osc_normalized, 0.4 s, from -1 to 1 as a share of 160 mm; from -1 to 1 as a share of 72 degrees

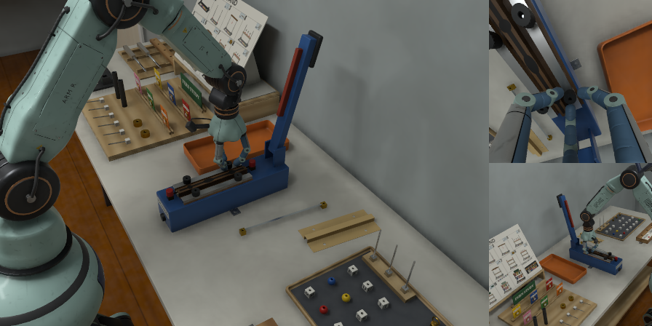R 453 91 104, 0 0 -100, 83 56 0, 25, tips 0 -21 146, 18 11 146, -18 11 147. Base. Camera 13 -769 863, 39 68 -62, 87 -49 0

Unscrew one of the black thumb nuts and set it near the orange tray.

[0.000, 0.000, 0.000, 0.004, 0.001, -0.672, 0.63, 0.000, 0.000, 0.000, 0.000, 0.000, 0.000, 0.000, 0.000, 0.000, 0.000, 0.000, 0.000]
